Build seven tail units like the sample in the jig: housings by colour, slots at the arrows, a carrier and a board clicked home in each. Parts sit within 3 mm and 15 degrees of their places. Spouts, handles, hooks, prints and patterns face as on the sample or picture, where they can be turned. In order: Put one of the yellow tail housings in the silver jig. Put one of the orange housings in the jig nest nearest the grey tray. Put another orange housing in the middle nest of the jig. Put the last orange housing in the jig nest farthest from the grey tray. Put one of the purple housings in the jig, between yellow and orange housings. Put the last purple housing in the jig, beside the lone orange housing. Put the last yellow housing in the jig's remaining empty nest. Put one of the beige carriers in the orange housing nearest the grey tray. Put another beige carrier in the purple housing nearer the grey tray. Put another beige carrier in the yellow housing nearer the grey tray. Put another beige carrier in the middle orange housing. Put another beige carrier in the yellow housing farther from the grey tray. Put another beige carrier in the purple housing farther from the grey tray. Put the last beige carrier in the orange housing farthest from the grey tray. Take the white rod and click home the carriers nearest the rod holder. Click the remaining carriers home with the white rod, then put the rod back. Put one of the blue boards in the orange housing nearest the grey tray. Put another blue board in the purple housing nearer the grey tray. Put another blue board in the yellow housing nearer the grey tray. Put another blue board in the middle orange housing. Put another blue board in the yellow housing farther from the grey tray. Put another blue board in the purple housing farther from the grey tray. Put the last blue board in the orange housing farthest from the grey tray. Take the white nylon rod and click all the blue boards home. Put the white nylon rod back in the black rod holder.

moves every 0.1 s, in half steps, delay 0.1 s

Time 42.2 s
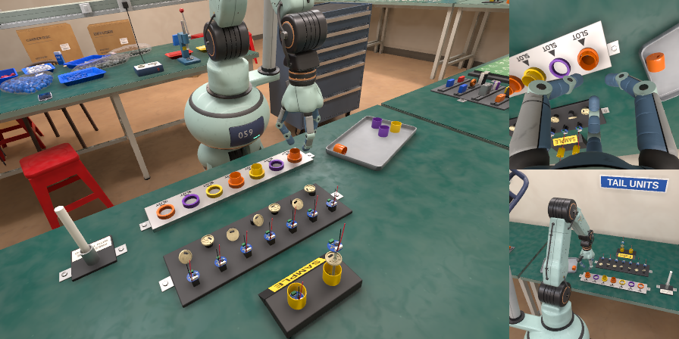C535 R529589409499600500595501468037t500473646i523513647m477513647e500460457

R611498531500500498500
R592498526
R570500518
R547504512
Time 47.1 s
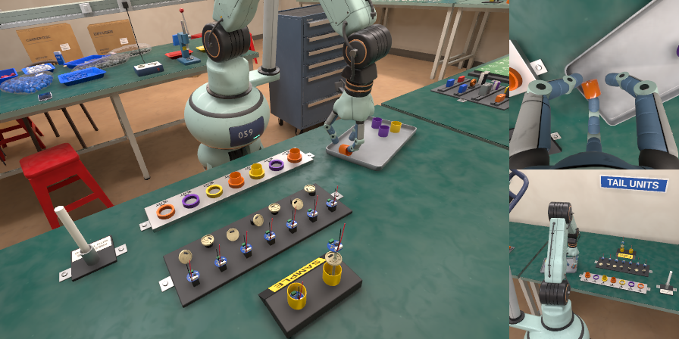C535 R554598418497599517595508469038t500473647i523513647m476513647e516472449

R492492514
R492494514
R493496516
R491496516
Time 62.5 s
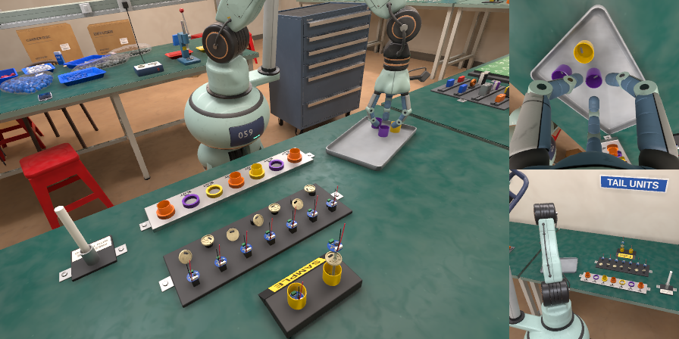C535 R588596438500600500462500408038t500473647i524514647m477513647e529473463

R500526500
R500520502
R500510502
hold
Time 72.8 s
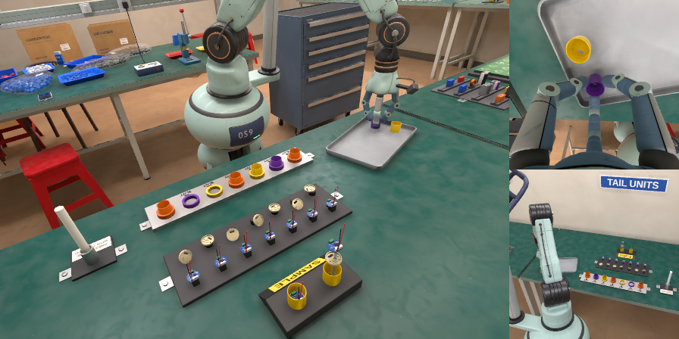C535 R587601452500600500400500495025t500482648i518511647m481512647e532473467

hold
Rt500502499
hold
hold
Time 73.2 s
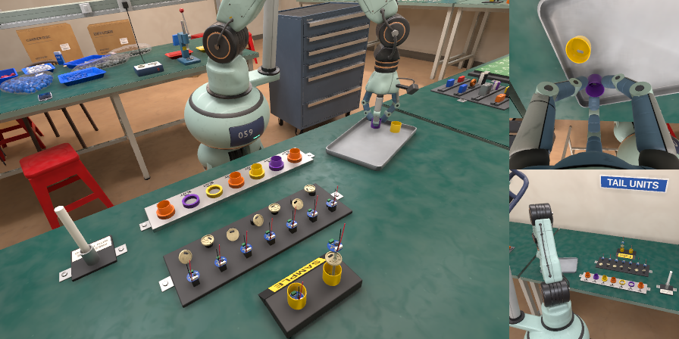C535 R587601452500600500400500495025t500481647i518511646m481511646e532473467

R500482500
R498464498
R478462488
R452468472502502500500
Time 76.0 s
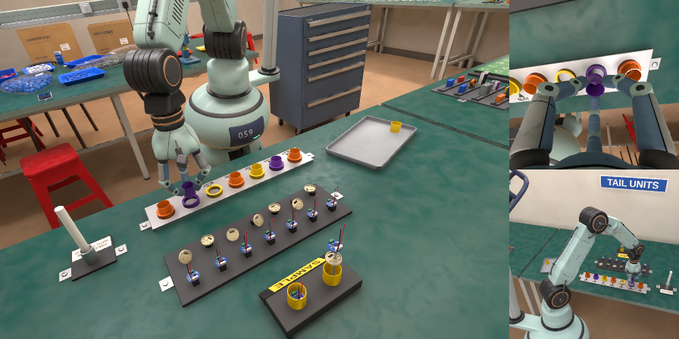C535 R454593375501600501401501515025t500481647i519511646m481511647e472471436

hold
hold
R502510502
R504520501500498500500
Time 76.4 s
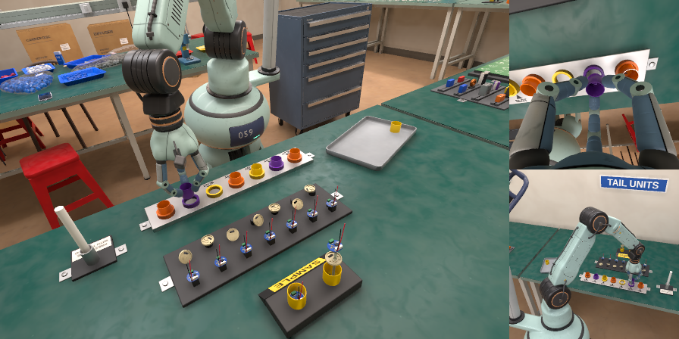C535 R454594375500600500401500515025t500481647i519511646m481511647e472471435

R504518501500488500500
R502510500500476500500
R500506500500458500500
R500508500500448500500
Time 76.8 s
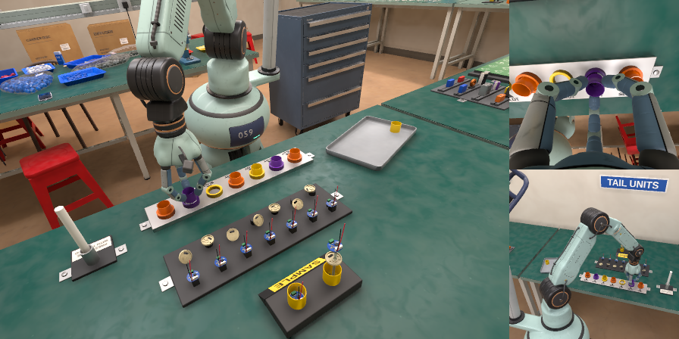C535 R455597375500600500400500497025t500481647i519511646m481511647e472472434

R500508500500456500500
R500508500500472500500
R500508500500486500500
R500506500
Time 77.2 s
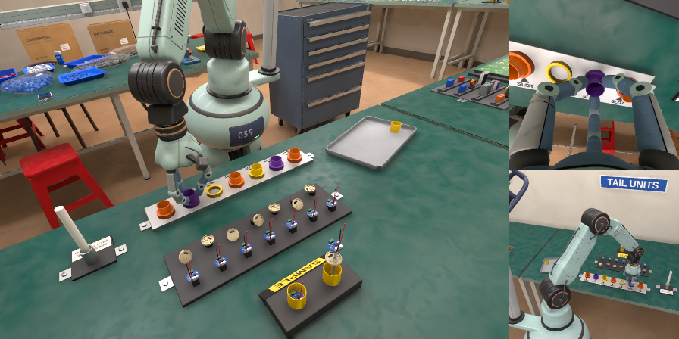C535 R455598375500600500403500474025t500481647i518511646m481511647e472473433

hold
hold
Ri498500500
Rt500501500i499500500m501500500
Rt500499500i501500500m499501500
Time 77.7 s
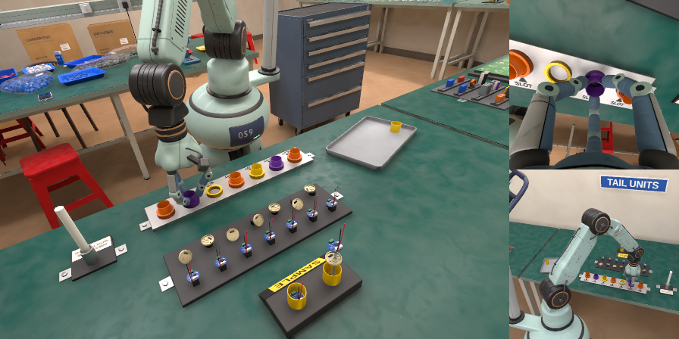C535 R455599375500600500404500473025t500481647i519511646m481511646e472473432

Rt500496500i503501500m497502500
Rt500494500i505502500m495502500
Rt500492500i505503500m495502500
Rt500495500i502502500m498501500
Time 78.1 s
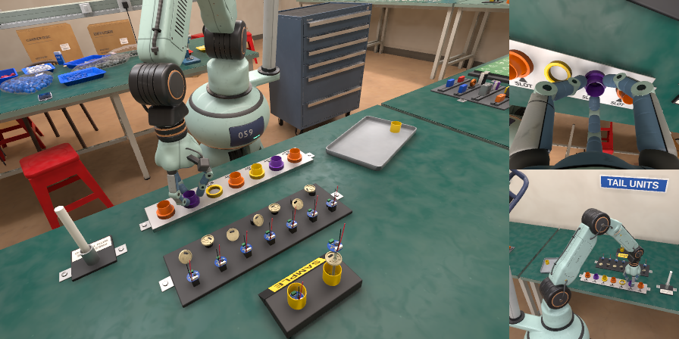C535 R455599375500600500404500473031t500478647i521512647m479513647e472473432

hold
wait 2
R500498500
R500484500
R503470504
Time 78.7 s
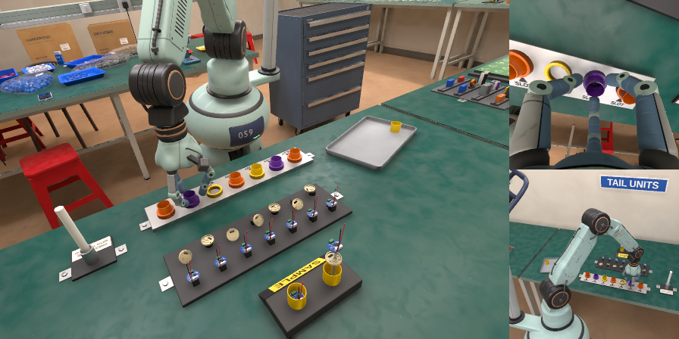C535 R455599375500600500404500473038t500473647i523514647m477514647e472473433

R522470512
R549478522
R575488534
R591496543
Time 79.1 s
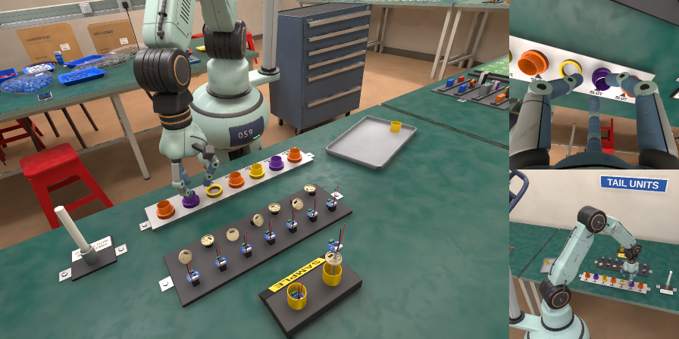C535 R460593378500600500404500473038t500473647i523514647m477514647e475469437

R604498549
R613498553
R618500557
R615500555
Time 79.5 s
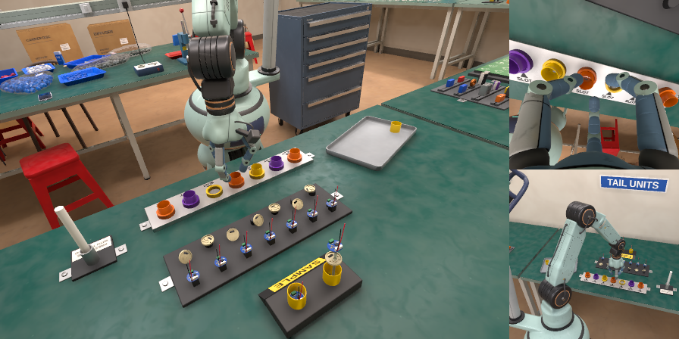C535 R482592388499600500404499473038t500473647i523514647m477514647e484464445

R617500555
R617500555
R615500555
R617500555
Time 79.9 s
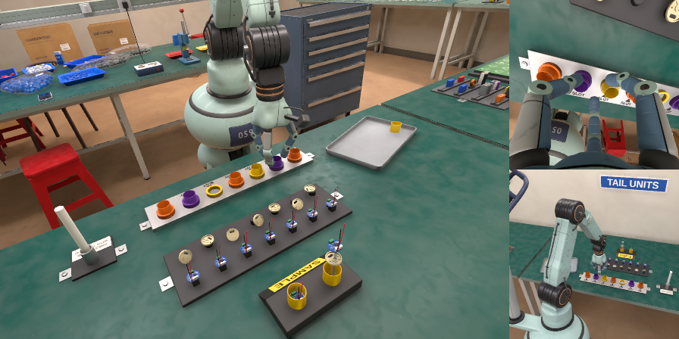C535 R510592401499600500404499473038t500473647i523514647m477514647e496461453

R617500555
R617500555
R617498555
R615498555
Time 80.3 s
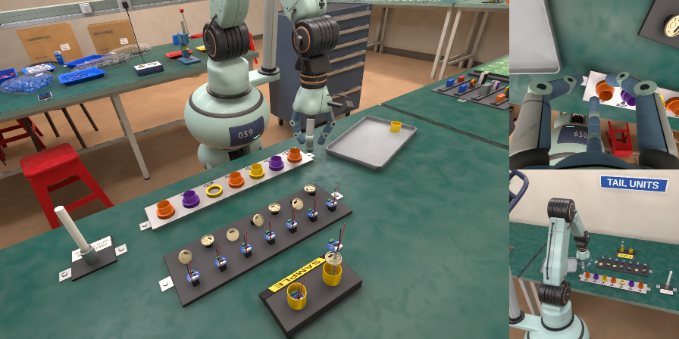C535 R535592414499600500404499473038t500473647i523514647m477514647e505462457

R615500555
R617500553
R617498553
R617498555
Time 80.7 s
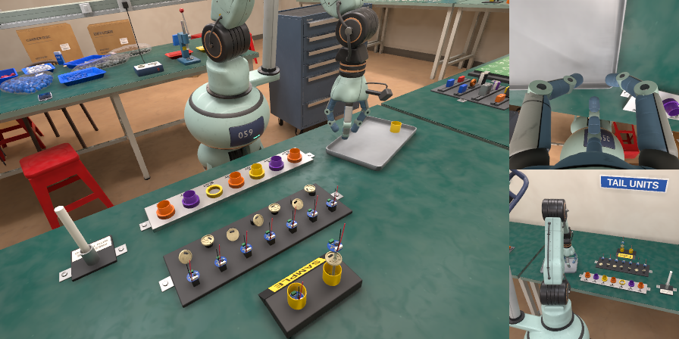C535 R557592424499600500404499473038t500473647i523514647m477514647e513464459

R615500555
R613500553
R602500547
R588500541
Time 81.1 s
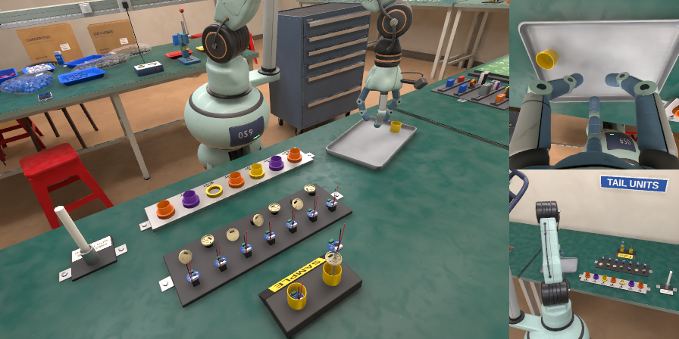C535 R585592437499600500404499473038t500473647i523514647m477514647e528472463

R564500531
R544502521
R524502510
R507502503
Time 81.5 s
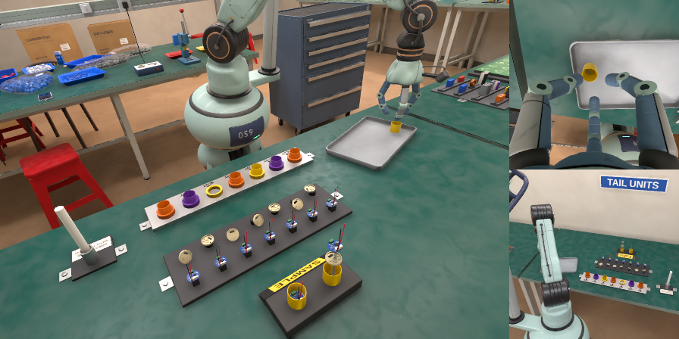C535 R598592443499600500404499473038t500473647i523514647m477514647e534475465

hold
R498500500500500498500
hold
hold
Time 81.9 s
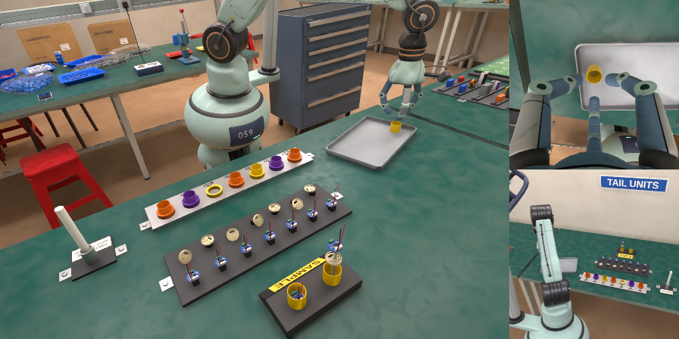C535 R598592443500600500404500473038t500473647i523514647m477514647e534475465

R502516498
R502532498
R500536498
R500530500
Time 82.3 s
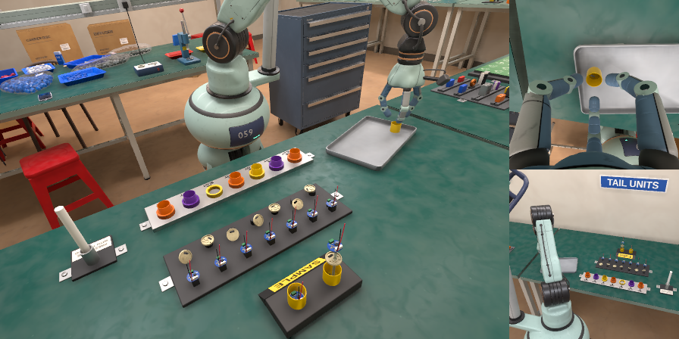C535 R599595443500600500404500473038t500473647i523514647m477514647e535477465

R500522500
R500514500
R500508500
hold
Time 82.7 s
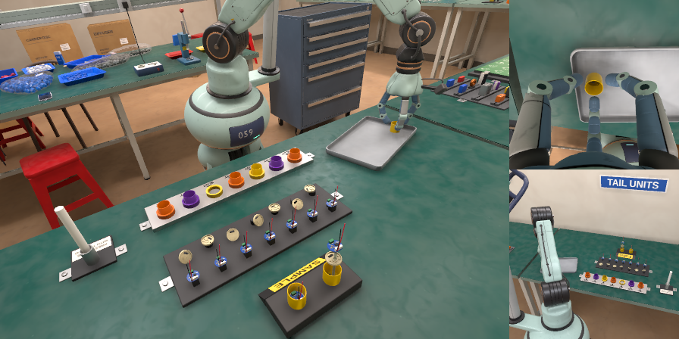C535 R599600443500600500404500473038t500473647i523514647m477514647e537480464

hold
Rt500506500i496497500m504497500
hold
Rt500506500i496497500m504497500
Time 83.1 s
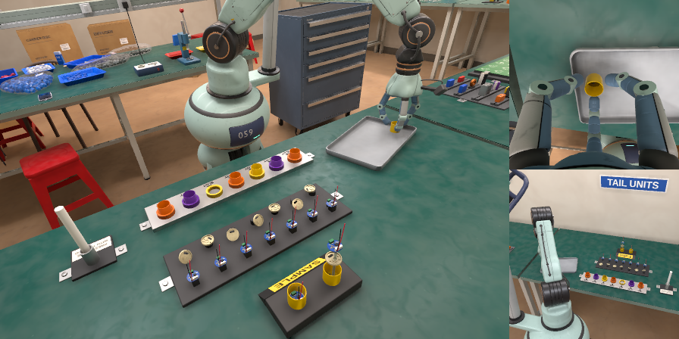C535 R599601443500600500404500473034t500476647i522513647m478513647e537480464

Rt500506500i496497500m504497500
Rt500505500i496498500m504498500
Rt500501500i495498500m501500500
Rt500503498i497498498m503498498
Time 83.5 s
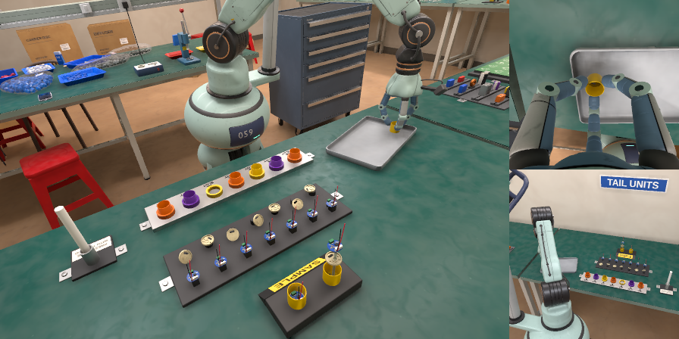C535 R599601443500600500404500473025t500481647i518511647m481511647e537480464

hold
hold
hold
hold
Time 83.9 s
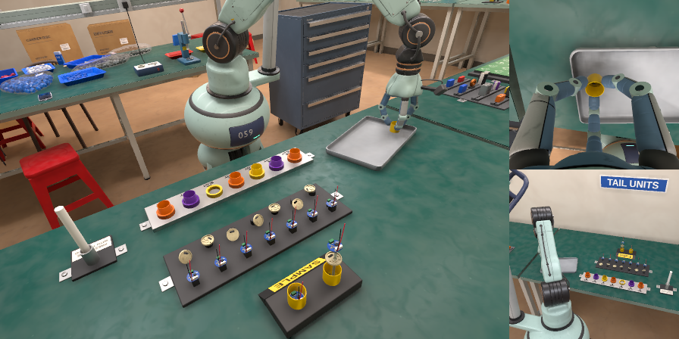C535 R599601443500600500404500473025t500481647i518510646m481511646e537480464

R500482500
R496466499
R478464490500502500500
R456472479
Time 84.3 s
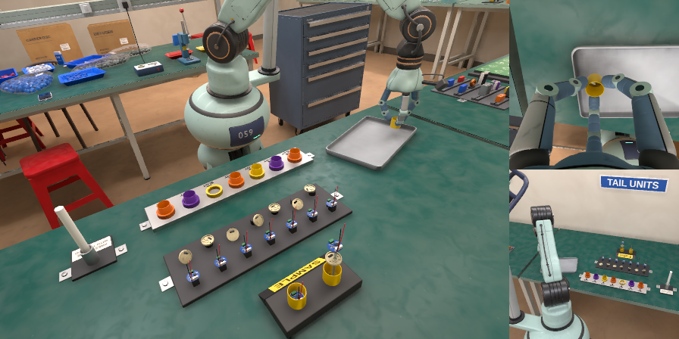C535 R598596443500600500404500474025t500481647i518510646m481511646e536478464

R431480465502504500500
R412486459500504500500
R396490451500504500500
R387492449500504502500
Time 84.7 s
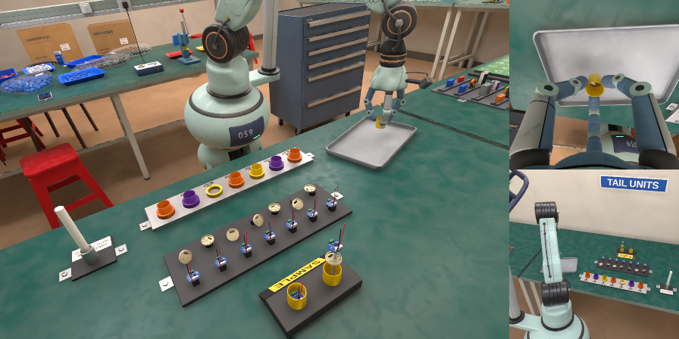C535 R581592435501600500403501476025t500481647i518510646m481511646e526471462

R383494445500506502500
R383494445500506502500
R383494445498506502500
R383494445498506502500
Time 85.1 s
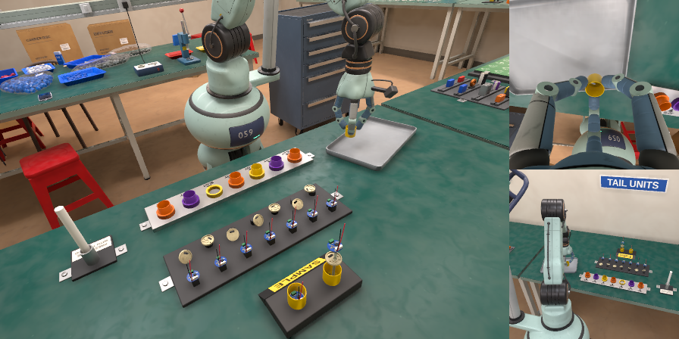C535 R556591423500600501402501480025t500481647i518510646m481511646e512464460

R383496445500506502500
R382496443500506502500
R382496443498506502500
R380496444498506502500
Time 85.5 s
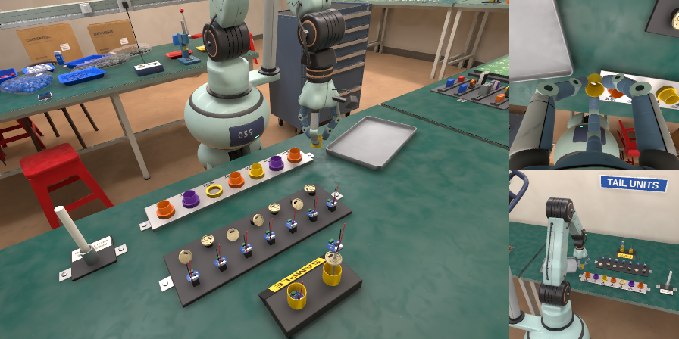C535 R530590411501600501401501485025t500481647i518510646m481511646e501460458

R383496445498506502500
R383498445498506502500
R382498443500506502500
R382500443500506502500
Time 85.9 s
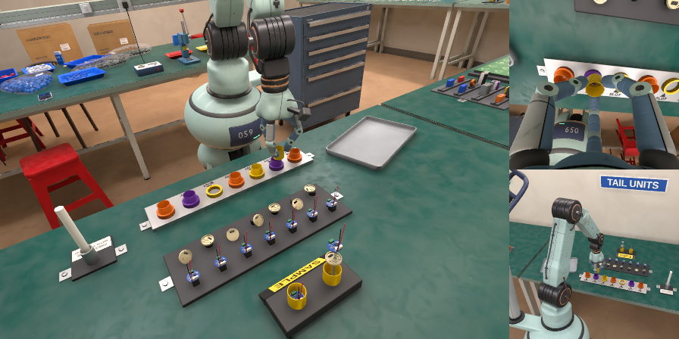C535 R504589400501600500401501490025t500481647i518510646m481511646e493459455

R382502443
R387504447498504502500
R396506451498504502500
R412510459500504502500
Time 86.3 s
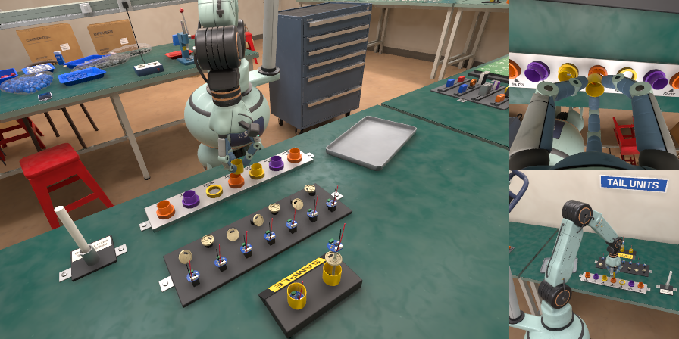C535 R479589388501600500400501493025t500481646i518510646m481511646e484462448

R438518468500504502500
R460522481498504502500
R482514491
R495504497
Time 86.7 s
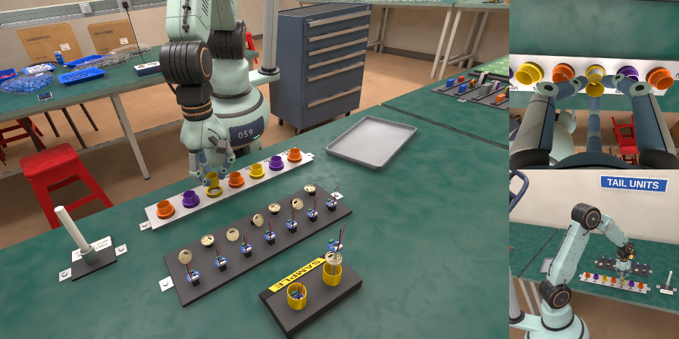C535 R467593383500600501400500496025t500481646i518510646m481511646e478466441

hold
hold
R502510500
R502520502500498500500
R502518502500488500500
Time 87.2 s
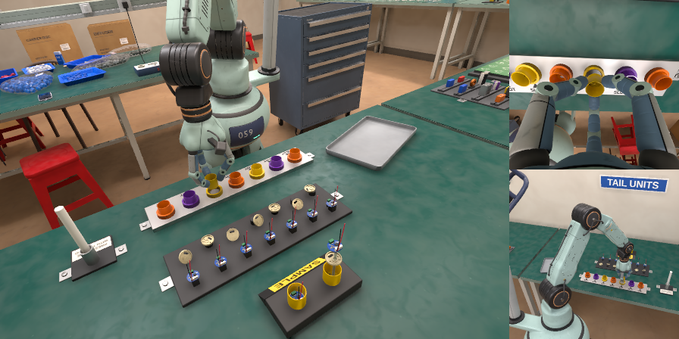C535 R467594382500600500400500496025t500481646i518510646m481511646e478467440

R500512500500476500500t500502499i497499499
R500508500500460500500
R500506500500448500500
R500506500500456500500
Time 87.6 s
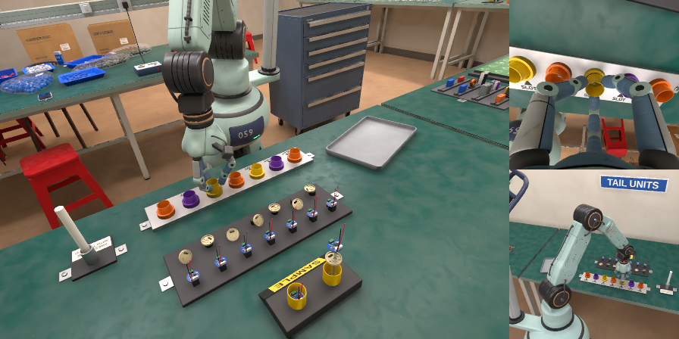C535 R467597383500600500404500473025t500481646i518511646m481511646e478469438

R500508500500472500500
R500508500500486500500
R500506500
R500504500
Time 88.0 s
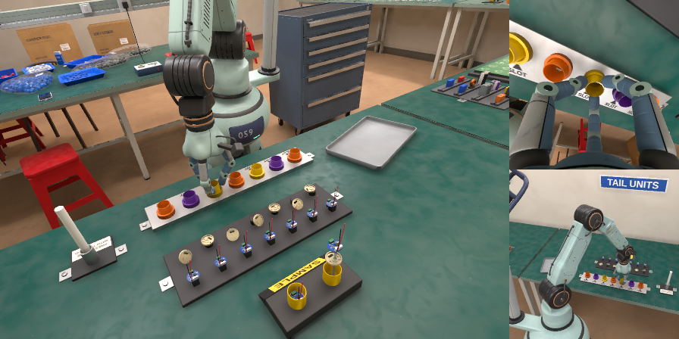C535 R467599383500600500410500456025t500481646i518511646m481511646e478469437

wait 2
Rt500501500i499499500m502499500
Rt500500501i499500500m500500501
Rt500498500i502501500m498501500
Rt500496500i504502500m496502500
Rt500493499i506503500m495503499
Ri504502500m497502500
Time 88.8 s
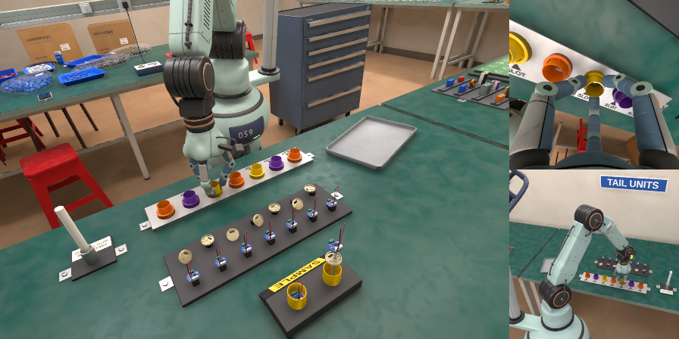C535 R467599383500600500410500456029t500479647i520511646m480512647e478469437

hold
Rt500499500
hold
hold
R500490500
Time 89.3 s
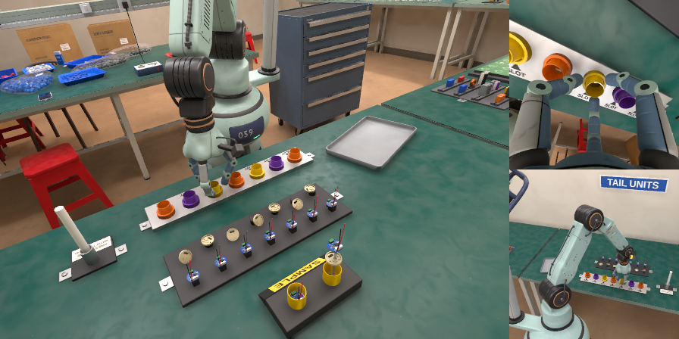C535 R467599383500600500410500456038t500473646i523514646m477514647e478469437

R500476500
R512470500500498500500
R530472497500492500500
R554482493500484500500t500502500i497498499m503498499
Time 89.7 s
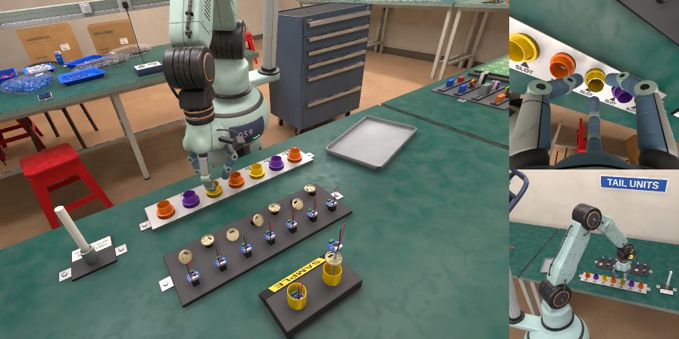C535 R469594383500600500411500454038t500473646i523514646m477514647e479467439

R578494490500476500500
R596502489500472500500
R609504487500470500500t500501500i498499500m502499500
R617502486500470498500t500501500i499500500
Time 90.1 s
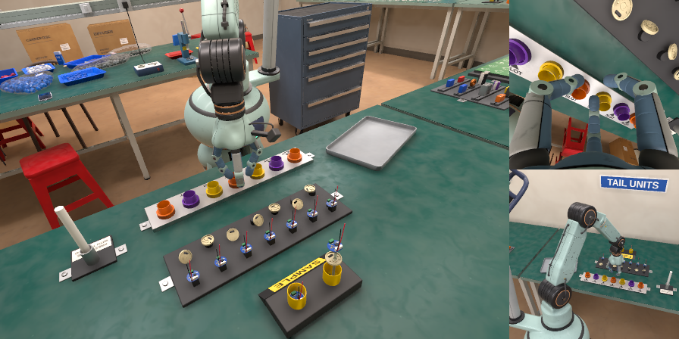C535 R487593380499600500421499439032t500475646i521512646m479512646e485467441

R617502486502468498500t500500501i501501501m499501501
R607500487502470498500
R594500490500472500500t500499500
R574502491500474500500m499500500
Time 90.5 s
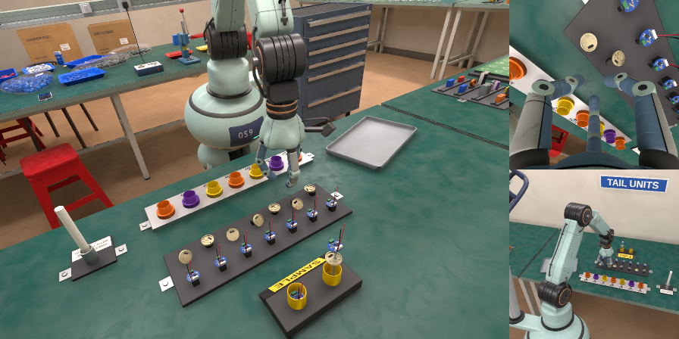C535 R511593377500600501437500422033t500475647i521512646m479512647e495471439

R556504494500478498500
R534504496500484498500
R514502498
hold
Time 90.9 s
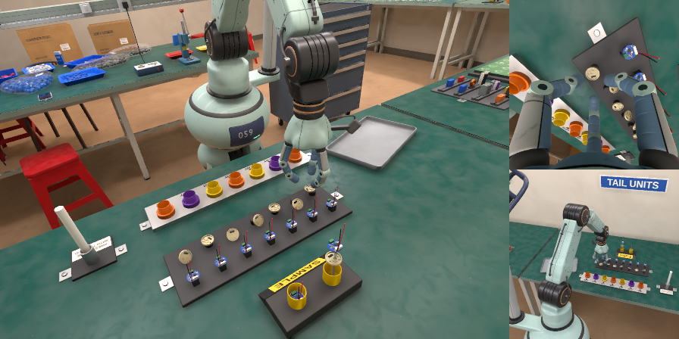C535 R521594376499600501449500414034t500475646i521513646m478512647e500474437

hold
R505508503500512498500
R509516506500522498500
R507520505500516500500
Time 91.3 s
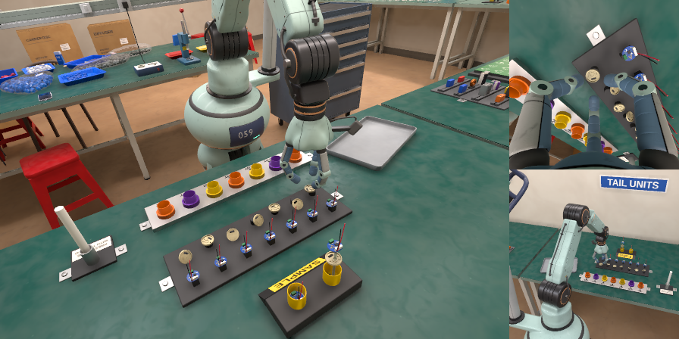C535 R522595376500600500444501417034t500475646i521513646m478512647e500474437

R502520502
R500522500
R500522500
R500516500
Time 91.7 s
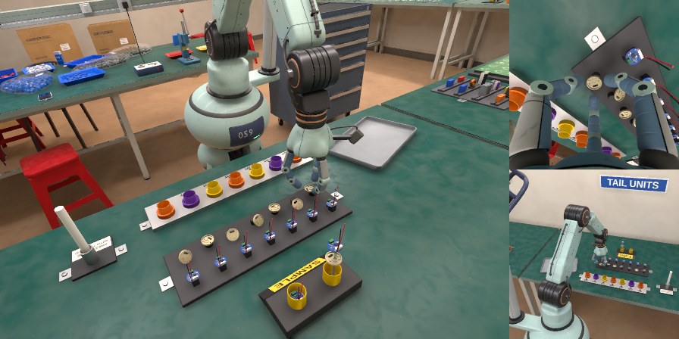C535 R523600377500600500440500420034t500475646i521513646m478512647e502477435

R500510500
R500506500
hold
hold
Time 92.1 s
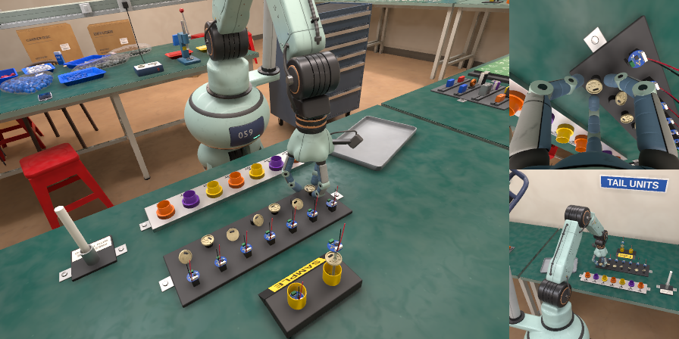C535 R523602377500600500440500420034t500475646i521513646m478512647e502477434

Rt500505500i496498500m504498500
hold
Ri496497500m504498500
Rt500505500i496497500m504497500
Rt500505500i496497500m504497500
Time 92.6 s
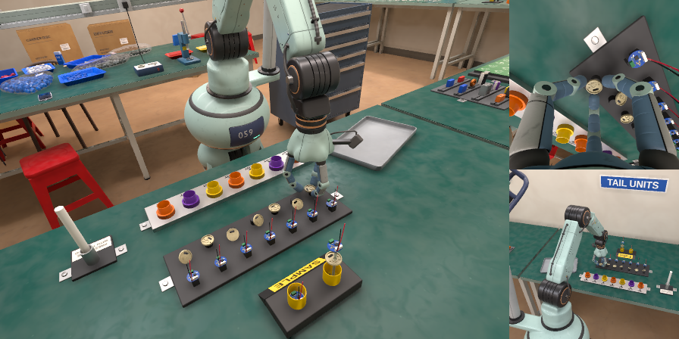C535 R523602377500600500440500420026t500479646i518511647m482511647e502477434

Ri496498500m504497500
Rt500501499i497499499m503499499
Rt500501499i497498498m503498498
hold
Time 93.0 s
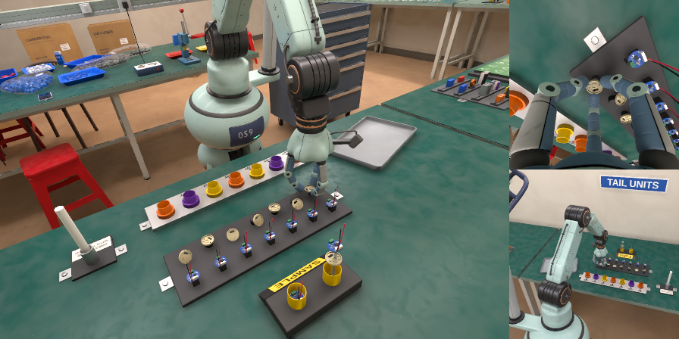C535 R523602377500600500440500420021t500482647i516509647m484509647e502477434

Rt500502499m503499498
hold
hold
R499484504500506500500
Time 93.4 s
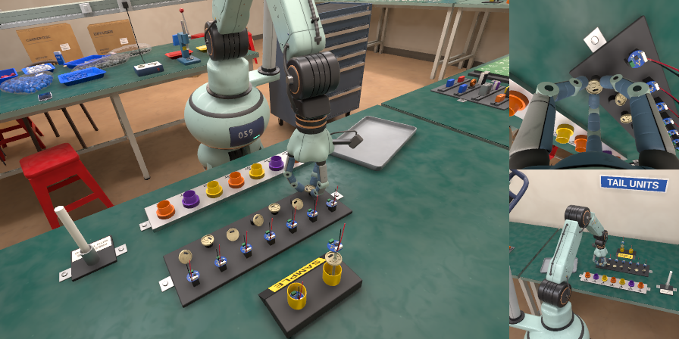C535 R523602377500600500440500420021t500482646i516509647m484509646e502477434

R498470513500516500500
R496468535500540500500
R495474564500564500500
R491480589500580500500
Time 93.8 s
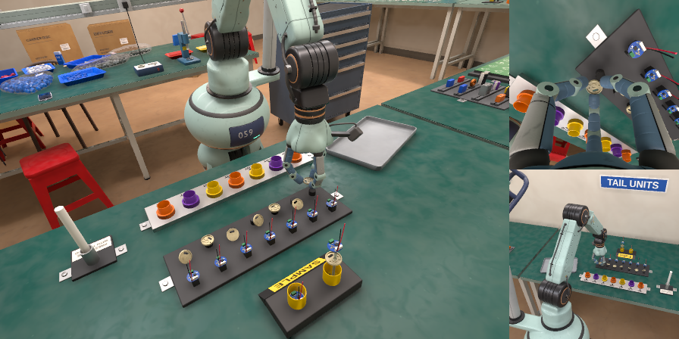C535 R522597381500600500429500430021t500482646i516509647m484509646e501473438

R488484604500590500500
R488488604502594500500
R490494591502592500500m502498499
R494502570502582500500
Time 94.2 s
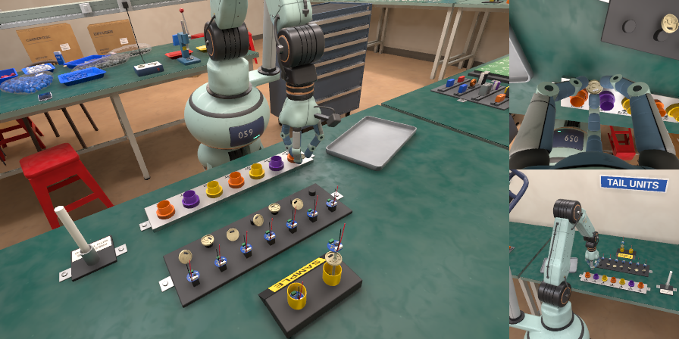C535 R520593401500600499401500487021t500482646i516509647m484509646e498463451

R496506547502564500500
R498506525502538500500
hold
R500500500
